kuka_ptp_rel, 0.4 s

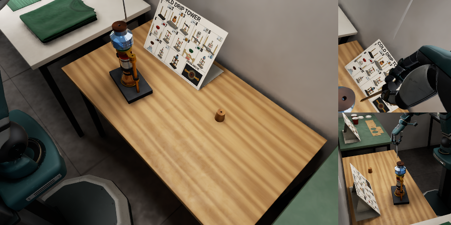R joints -14 11 79 52 -1, 613 154 507, 1 0 -100, 97 25 1, 12, tips 16 32 124, 24 59 125, 6 59 126. Torso joints 588. Base. Camera 155 -549 966, 39 41 -82, 72 -69 0

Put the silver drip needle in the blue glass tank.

PTP_REL {A1 -2.82, A2 -0.80, A3 2.65, A4 -2.17, A5 0.37}
GRIP(0.0)
